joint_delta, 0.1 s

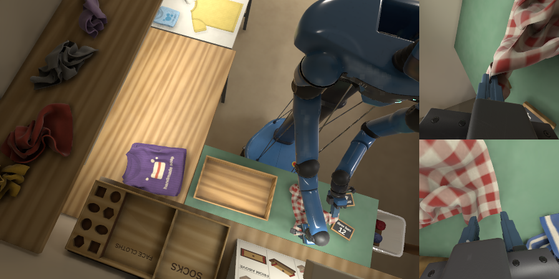R joints -30 45 34 0 -80 -79, 591 80 67, 0 0 -100, 94 33 0, 40. L joints -21 -20 118 -38 -62 -38, 456 203 128, 72 31 -62, -57 -25 -79, 3. Torso joints 746. Base. Camera 611 -430 1398, -25 -8 -96, -32 95 0

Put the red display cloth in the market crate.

R502550370500579499500 L501500499501501499498 B500500500
